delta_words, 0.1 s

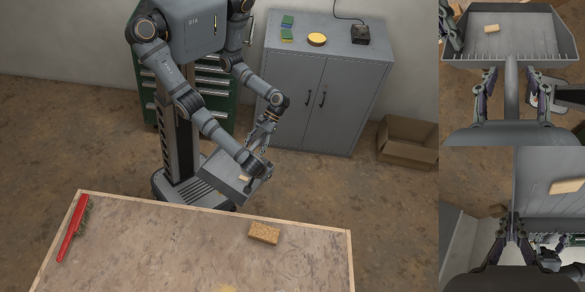R 219 1197 866, 36 83 43, -78 1 63, 2. L 171 1203 999, -45 71 -55, -78 0 63, 58. Camera 1299, 2 76 64, 100 -3 0

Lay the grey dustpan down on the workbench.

R up 1 tipaway 0 close 2 L right 5 up 9 away 8
